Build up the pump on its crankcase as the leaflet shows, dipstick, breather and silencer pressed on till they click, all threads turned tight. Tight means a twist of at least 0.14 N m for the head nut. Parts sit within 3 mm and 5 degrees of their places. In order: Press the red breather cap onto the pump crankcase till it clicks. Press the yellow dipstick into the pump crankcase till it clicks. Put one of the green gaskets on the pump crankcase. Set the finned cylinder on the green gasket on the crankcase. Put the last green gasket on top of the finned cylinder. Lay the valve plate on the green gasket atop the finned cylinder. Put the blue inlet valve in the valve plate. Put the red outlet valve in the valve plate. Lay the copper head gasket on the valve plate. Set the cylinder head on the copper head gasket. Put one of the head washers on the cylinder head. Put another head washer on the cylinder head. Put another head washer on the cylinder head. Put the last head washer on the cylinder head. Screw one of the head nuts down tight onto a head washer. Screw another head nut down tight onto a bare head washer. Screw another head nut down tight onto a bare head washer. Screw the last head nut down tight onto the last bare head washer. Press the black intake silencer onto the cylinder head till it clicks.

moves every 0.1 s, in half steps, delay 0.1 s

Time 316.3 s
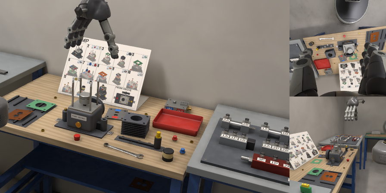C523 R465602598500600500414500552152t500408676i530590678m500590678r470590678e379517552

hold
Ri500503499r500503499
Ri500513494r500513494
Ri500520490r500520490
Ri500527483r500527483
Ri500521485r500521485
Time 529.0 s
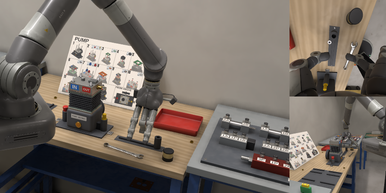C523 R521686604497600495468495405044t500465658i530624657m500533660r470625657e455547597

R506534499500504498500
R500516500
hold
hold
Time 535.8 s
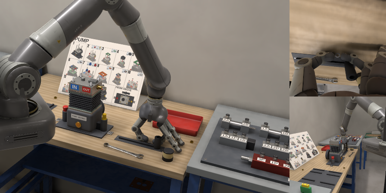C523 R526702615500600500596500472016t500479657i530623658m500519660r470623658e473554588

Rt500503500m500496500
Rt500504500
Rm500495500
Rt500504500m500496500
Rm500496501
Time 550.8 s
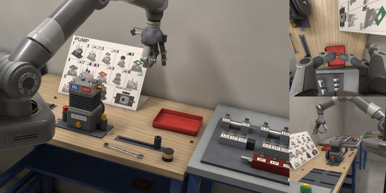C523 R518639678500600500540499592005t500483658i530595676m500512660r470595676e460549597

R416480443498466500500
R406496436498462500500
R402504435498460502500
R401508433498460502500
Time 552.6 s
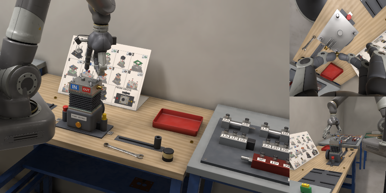C523 R468642643500600500469500595005t500483658i530595677m500512660r470595676e433522566

R500504498
R500510498
R502516500502500500500
R502518500
R500516498
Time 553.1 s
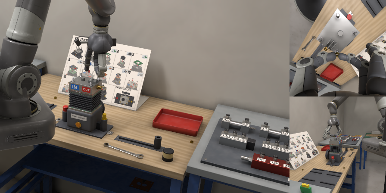C523 R468645643500600501470499595005t500483658i530595677m500512660r470595676e434523567

R498514498
R500508500
R500502500
hold
hold
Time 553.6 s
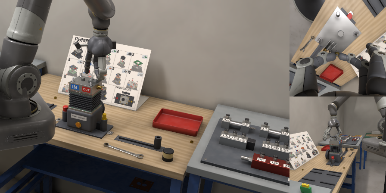C523 R468647643500600501469499595005t500483658i530595677m500512660r470595676e434523567

R500502500498542500500
R502502500498584502500
R502502500498600502500
R502502500496602500500
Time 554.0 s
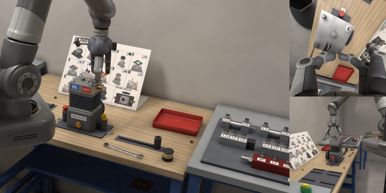C523 R468647643499600500519501598005t500483658i530595677m500512660r470595676e434523568

R502502500496602500500
R500502500496602500500
R500502500496602500500
R500502500496600498500
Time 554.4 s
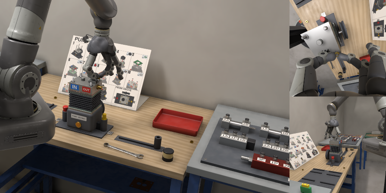C523 R468647643498600497582503557005t500483658i530595677m500512660r470595676e433524571

R500500500496600498500
R500500500496602498500
R500500500494602499500
R500500500494600499500
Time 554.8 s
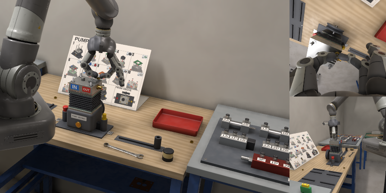C523 R468647643496600496599503484005t500483658i530595677m500512660r470595676e431524573

R500500500494600497500
R498500500494600497500
R498500500494600497500
R500500500492600497500
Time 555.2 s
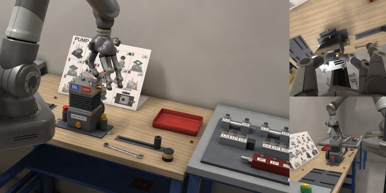C523 R468647642495600494559499420005t500483658i530595677m500512661r470595676e430525574

R500500500492600497500
R500500500491602495500
R500500500491590495500
R500500500496550498500
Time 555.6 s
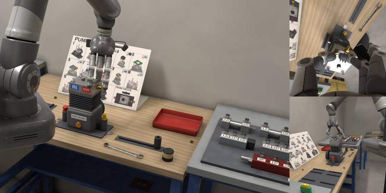C523 R468647642493599493490492401005t500484658i530595677m500512661r470595676e428525577

R500500500498516500500
R500498500500502500500
hold
R500500500500498500500t500503498m500494496
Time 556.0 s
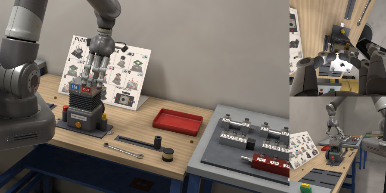C523 R468647642493599493483492402005t500484658i530595677m500512661r470595676e428525577

R500500500500496500500t500501499m500498499
R500500500500484502500t500499500m500501500
R502500500502448504500t500497500m500503500
R502500500507414507500t500496500m500504500
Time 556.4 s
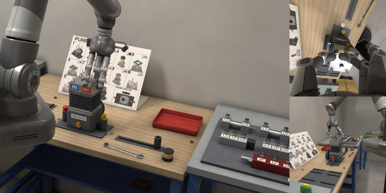C523 R468647642493599492501492400007t500483658i530595677m500513661r470595676e429525577

R500498500507402509500t500498500i500509496m500504500r500509496
R500498500507402509500i500517491r500517491
R500500502507402509500i500517490m500501499r500520488
R502502500507402509500i500513491r500518487
